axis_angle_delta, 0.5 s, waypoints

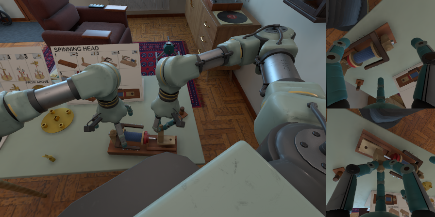R 349 -199 928, -3 19 -98, 58 80 14, 13, tips 0 -13 146, 12 7 146, -13 8 146. L 435 -59 928, 4 6 -100, 56 82 7, 138, tips 0 77 147, 67 -39 147, -67 -38 146. Base. Head -32 52. Camera 89 -42 1430, 52 -33 -79, -54 -84 0

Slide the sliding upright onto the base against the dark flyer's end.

right position: 0.4 0.0 -1.4; rotation: 0.52 0.80 -0.30 1.7; gripper: 0.0; thumb: 0.0 1.2 -0.7; index: -1.6 -0.9 -1.0; middle: 1.6 -0.7 -0.9
left position: 0.0 -0.1 0.0; rotation: -0.81 -0.44 -0.38 0.8; gripper: 13.8; index: 0.0 0.0 0.0; middle: 0.0 -0.1 0.0
base: 0.0 0.0 0.0
